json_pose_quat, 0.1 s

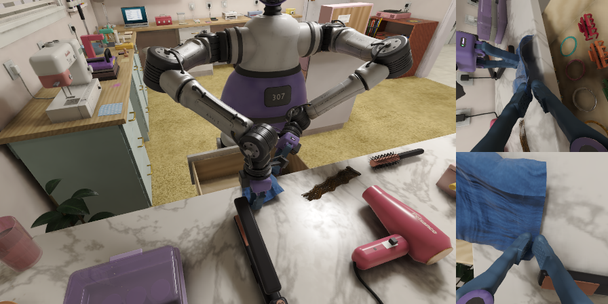R 574 -227 185, 0 1 -100, 100 1 0, 3. L 473 -132 200, 64 -64 -43, -62 -10 -78, 1. Camera 971 -383 694, -78 16 -61, 23 97 -3
{"right": {"position": [0.574, -0.227, 0.185], "rotation": [0.006, -0.703, -0.711, -0.003], "gripper": 0.003}, "left": {"position": [0.473, -0.132, 0.200], "rotation": [0.067, -0.520, 0.668, -0.528], "gripper": 0.001}}

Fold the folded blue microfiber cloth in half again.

{"right": {"position": [0.583, -0.228, 0.184], "rotation": [0.001, -0.690, -0.723, -0.002], "gripper": 0.007}, "left": {"position": [0.474, -0.131, 0.199], "rotation": [0.066, -0.520, 0.668, -0.528], "gripper": 0.003}}
